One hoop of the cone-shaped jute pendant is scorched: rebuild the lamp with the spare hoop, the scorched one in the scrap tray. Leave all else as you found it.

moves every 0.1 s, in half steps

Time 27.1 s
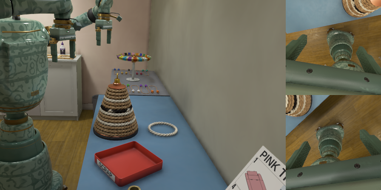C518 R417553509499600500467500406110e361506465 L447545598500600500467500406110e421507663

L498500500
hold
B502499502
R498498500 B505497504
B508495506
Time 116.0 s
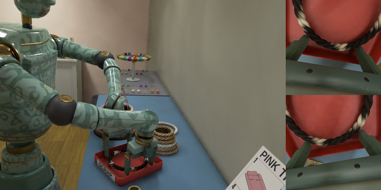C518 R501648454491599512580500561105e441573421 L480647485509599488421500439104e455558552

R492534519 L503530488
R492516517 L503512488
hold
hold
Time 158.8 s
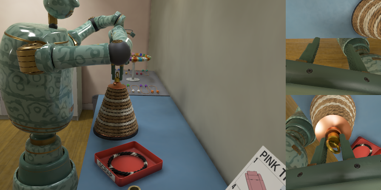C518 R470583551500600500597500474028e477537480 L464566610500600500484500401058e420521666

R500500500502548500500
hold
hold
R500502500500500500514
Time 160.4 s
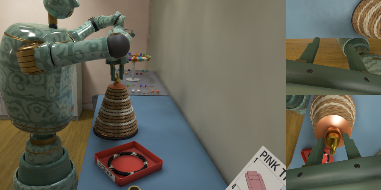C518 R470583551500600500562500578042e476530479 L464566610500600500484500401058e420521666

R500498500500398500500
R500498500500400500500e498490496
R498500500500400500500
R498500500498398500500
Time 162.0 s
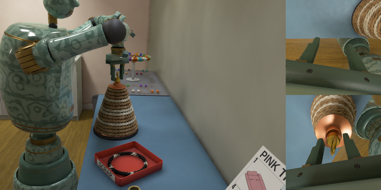C518 R470583551500600500431500428042e472518479 L464566610500600500484500401058e420521666

R498500500500456500500
hold
hold
R500498498500500500475
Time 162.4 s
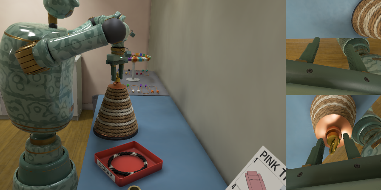C518 R470583551500600500440500420042e472517479 L464566610500600500484500401058e420521666

hold
hold
hold
R500500500500506500500
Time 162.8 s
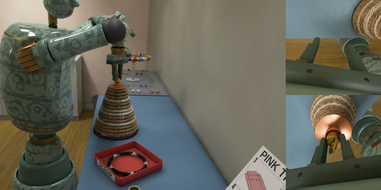C518 R470583551499600500440500420028e472517479 L464566610500600500484500401058e420521666

R500500500500536500500
R500500500500568500500e504510500
R500500500500590500500
R500500500500602500500
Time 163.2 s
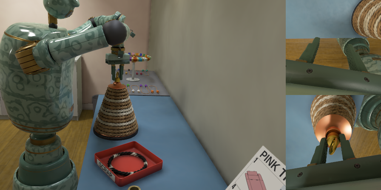C518 R470583551499600500407499464028e473519479 L464566610500600500484500401058e420521666

R498500500502608500500
R498500500502608500500
R498500500502608500500
R498500500502608500500e508518497
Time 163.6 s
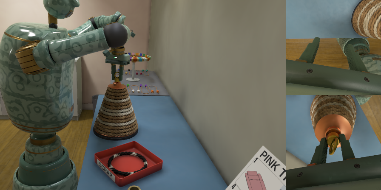C518 R470583551500600500411500545028e473521479 L464566610500600500484500401058e420521666

R498500500502608500500
R498500500502608500500
R498498500502608500500
R498498500502608500500
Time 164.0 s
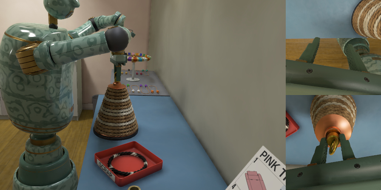C518 R471583551500600500463500593028e474524479 L465566610500600500484500401058e420521666

R498498500502608500500
R498498500502610500500e506526503
R498498502502610500500
R498498502504608500500
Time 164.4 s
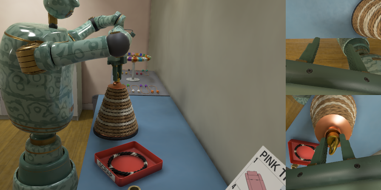C518 R470583551501600499544500590028e476529479 L465566610500600500484500401058e420521666

R498498502504608500500
R500498502504608500500
R500498502502608500500
R500498502502608498500
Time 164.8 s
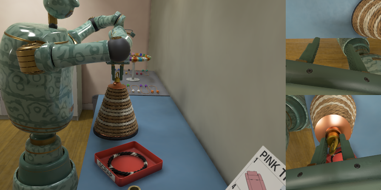C518 R470583551500600499598500517028e476534480 L464566610500600500484500401058e420521666

R500498502502606498500
R500498502502598498500
R500498502502560498500
hold
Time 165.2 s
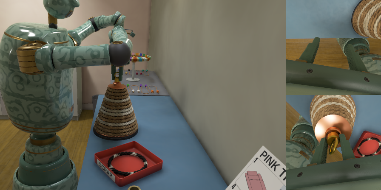C518 R470583551500600499592500461028e477538480 L464566610500600500484500401058e420521666

R500498502502502498500
hold
hold
R500498502502498498514
hold
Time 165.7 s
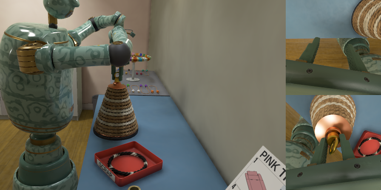C518 R470583551500600499592500461032e477538480 L464566610500600500484500401058e420521666

hold
hold
R500500498500494500500
R500500500500468500500
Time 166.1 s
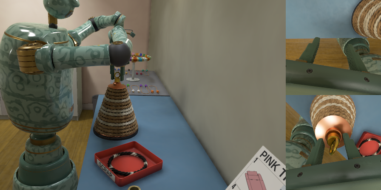C518 R470583551500600500592500462042e477538480 L464566610500600500484500401058e420521666

R500498500498436500500
R498498500498414500500
R498500500500404500500
R498500498500398500500
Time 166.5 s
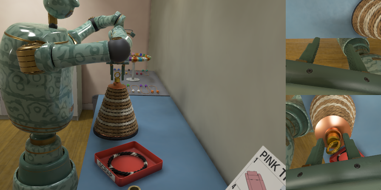C518 R470583551500600500598500522042e476534479 L464566610500600500484500401058e420521666

R500498500500396500500
R500498500500398500500
R500498500500398498500
R498500498500398498500
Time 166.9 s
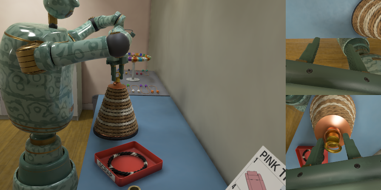C518 R471583551501600501552499585042e476529479 L464566610500600500484500401058e420521666

R498500498498398500500
R500500500498398500500
R500498502500398500500e498492498
R498498500500398500500
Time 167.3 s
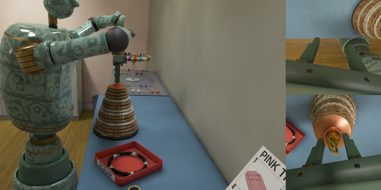C518 R470583551500600500477500597042e475525479 L464566610500600500484500401058e420521666

R498498498500398500500
R498500498500398500500
R500500500500398500500
R500498500498398500500
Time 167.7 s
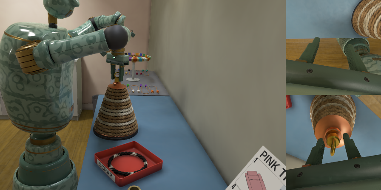C518 R470583551499600501420499560042e474522478 L464566610500600500484500401058e420521666

R500498500500398500500
R498500500500398500500
R498500498500398500500
R498498498500398500500
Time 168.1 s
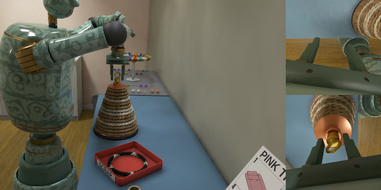C518 R470583551499600500403499476042e473520479 L464566610500600500484500401058e420521666

R498498500500398500500
R500500500500398498500
R500500500498398498500
R498498500498398500500
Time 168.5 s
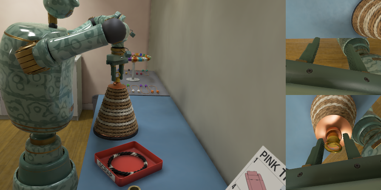C518 R470583551500600500440500420042e472517480 L464566610500600500484500401058e420521666

R498498500498398500500
R500500498500398500500
R500500498500398500500
R500498500498396500500
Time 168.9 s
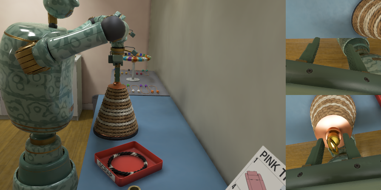C518 R470583551500600500514500401042e471515480 L464566610500600500484500401058e420521666

R500498500498398500500
R500500500500410500500
R498500498500424500500
R498498498498456500500
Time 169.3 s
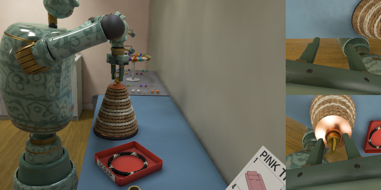C518 R470583551500600500580500441042e471514480 L464566610500600500484500401058e420521666

R500498500500486500500
R500500502500498500500
R498500500500500500475
hold
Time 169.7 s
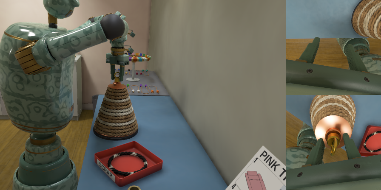C518 R470583551500600499584500446037e470514480 L464566610500600500484500401058e420521666

hold
hold
R500498500500506500500
R500498500500536500500
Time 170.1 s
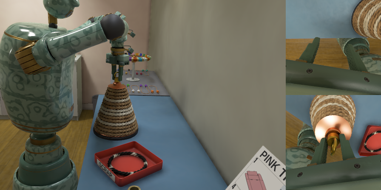C518 R470583551500600499583500445027e471514480 L464566610500600500484500401058e420521666

R498498500500568500500e504508496
R498498500500590500500
R498498500502602500500
R498498500502608500500
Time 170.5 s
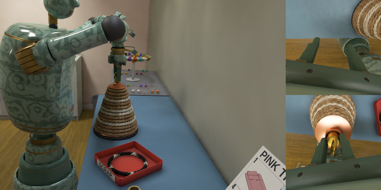C518 R470583551500600499533499406027e471516480 L465566610500600500484500401058e420521666

R498498500500608500500
R498498500502608500500
R498498500502608500500
R498498500502608500500
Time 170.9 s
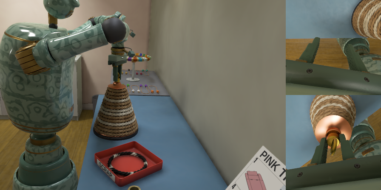C518 R470583551499600499452499412027e472517480 L465566610500600500484500401058e420521666

R498498500502608500500
R498498500502610500500e506514495
R500498500502610498500
R500498502502608498500
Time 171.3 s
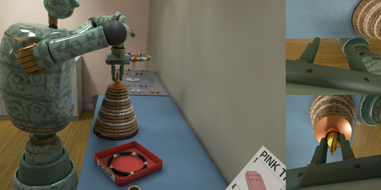C518 R470583551499600500403499476027e473519479 L464566610500600500484500401058e420521666

R500498502502608500500
R500498502502608498500
R500498502502608498500e508516497
R500498500502608498500
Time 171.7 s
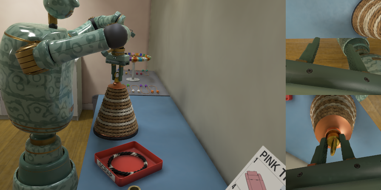C518 R470583551499600500417499556027e474522479 L464566610500600500484500401058e420521666

R500498500502608500500
R500498502502610500500
R500498502500610500500
R500498500500608500500
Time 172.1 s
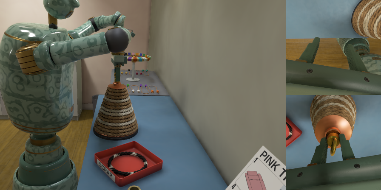C518 R470583551500600500486500599027e475526479 L464566610500600500484500401058e420521666

R500498500502608498500
R500498500502608500500
R500498500502608500500e506528501
R500498500502610500500
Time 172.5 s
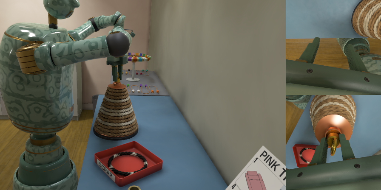C518 R470583551500600500555500583027e476530479 L464566610500600500484500401058e420521666

R500498500502608500500
R500498500502608500500
R498498500502608500500
R498498500502604498500
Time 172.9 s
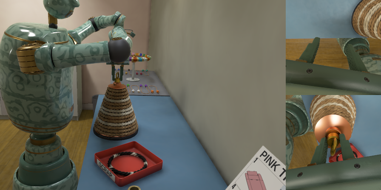C518 R471583551500600499600500504027e477535480 L464566610500600500484500401058e420521666

R498498500502590498500
R498498500502554500500
R498498500502518500500
hold
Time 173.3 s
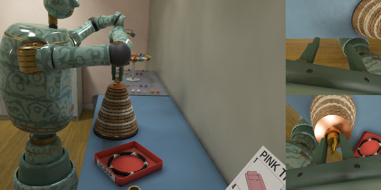C518 R471584551500600500592500461027e477538480 L465566610500600500484500401058e420521666

hold
R498498500500500500515
hold
hold
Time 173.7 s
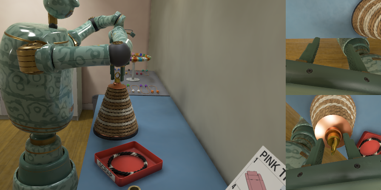C518 R470583551500600500592500461042e477538480 L464566610500600500484500401058e420521666

hold
R500500500500494498500
R500500500500468498500
R500498500500436500500
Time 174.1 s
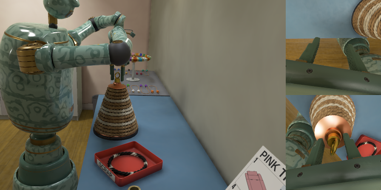C518 R470583551501600500598499478042e477537480 L464566610500600500484500401058e420521666

R498498498498414500500
R498498498498404500500
R498500500500400500500
R500500500500398500500
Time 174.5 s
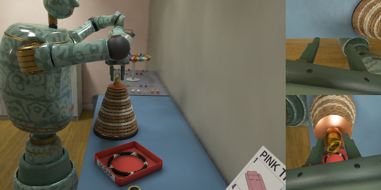C518 R470583551501600500591499541042e476532479 L464566610500600500484500401058e420521666

R500498500498398500500
R500498500498398500500
R498500500500396500500
R498500500500398500500
